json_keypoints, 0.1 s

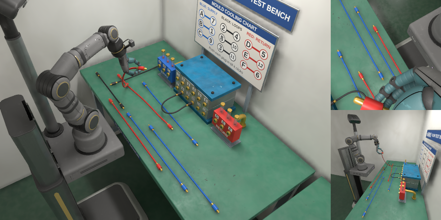R 364 66 389, 82 5 -57, -53 -31 -79, 11, tips 11 28 104, 21 51 105, 6 51 105. Base. Camera -94 -871 1190, 37 59 -72, 84 -54 0
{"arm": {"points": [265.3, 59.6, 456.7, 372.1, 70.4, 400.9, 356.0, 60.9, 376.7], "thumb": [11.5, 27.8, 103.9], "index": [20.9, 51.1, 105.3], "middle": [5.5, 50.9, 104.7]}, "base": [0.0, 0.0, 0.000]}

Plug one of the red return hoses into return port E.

{"arm": {"points": [302.2, 11.0, 426.2, 398.6, 27.7, 356.1, 387.6, 19.3, 341.7], "thumb": [14.7, 44.3, 98.1], "index": [18.8, 41.9, 102.0], "middle": [4.9, 44.1, 101.6]}, "base": [0.0, -0.1, 0.000]}
